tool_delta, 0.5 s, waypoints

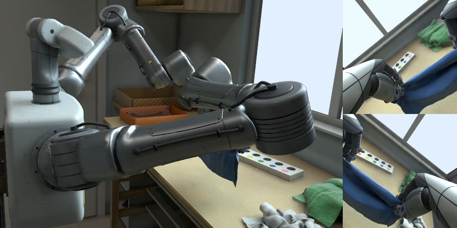R 203 339 981, 0 100 0, 91 0 41, 0, tips 17 42 135, 26 56 136, 6 54 136, -11 51 132. L 133 339 1151, 0 100 0, -91 0 -41, 0, tips 19 -54 132, 24 -69 134, 6 -62 136, -11 -63 132. Base. Camera 517, 1 25 97, 100 -5 0

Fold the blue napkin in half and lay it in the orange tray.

R478524492500501478500t503523490i496487494m500493496r500501500 L525515491500500478500t501487494i500505498m500508497r500500500 B500500500
